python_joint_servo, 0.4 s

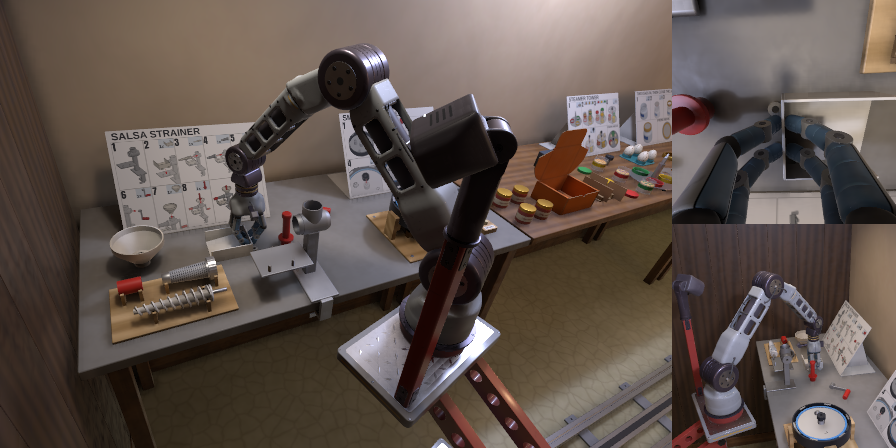R joints -17 37 102 0 41 -57, 816 163 32, 0 0 -100, 29 96 0, 1, tips 18 -8 147, 18 9 147, -18 8 147, -18 -9 147. Torso joints 429. Base. Camera 13 639 734, 57 -59 -57, -67 -74 10
arm.servo_j([-0.292, 0.653, 1.776, 0.002, 0.708, -0.989])
arm.gripper.move(0.001)
arm.move_thumb(0.018, -0.008, 0.147)
arm.move_index(0.018, 0.009, 0.147)
arm.move_middle(-0.018, 0.008, 0.147)
arm.move_ring(-0.018, -0.009, 0.147)
torso.move(0.429)
base.move(0.000, 0.000, 0.000)

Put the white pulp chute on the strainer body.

arm.servo_j([-0.296, 0.605, 1.779, 0.002, 0.752, -0.940])
arm.gripper.move(0.000)
arm.move_thumb(0.018, 0.023, 0.126)
arm.move_index(0.018, -0.032, 0.116)
arm.move_middle(-0.018, -0.032, 0.116)
arm.move_ring(-0.018, 0.034, 0.115)
